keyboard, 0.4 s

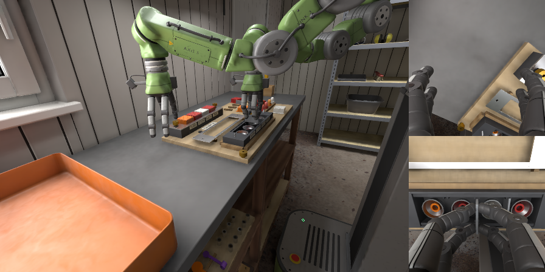R 166 221 672, -1 100 -1, 54 1 84, 0, tips 18 -6 146, 18 8 146, -18 7 146, -18 -7 146. L -130 185 535, 0 100 0, 3 0 100, 126, tips 18 74 147, 18 -74 147, -18 -74 147, -18 74 147. Base. Camera 1152, -2 40 92, 100 6 0

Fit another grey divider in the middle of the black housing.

R> f7
